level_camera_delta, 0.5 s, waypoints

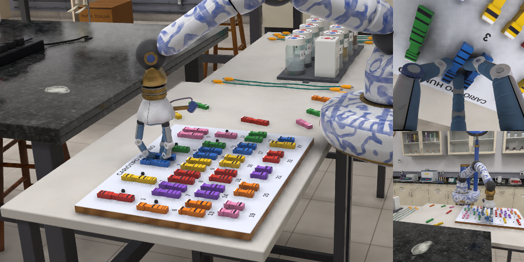R -126 619 1484, 0 100 0, -39 0 -92, 18, tips 0 -18 146, 14 8 146, -15 8 146. Base. Camera 1506, -2 35 93, 100 5 0

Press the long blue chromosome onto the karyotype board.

R500492500500500500505t500497501i503501500m498501500 B500500500
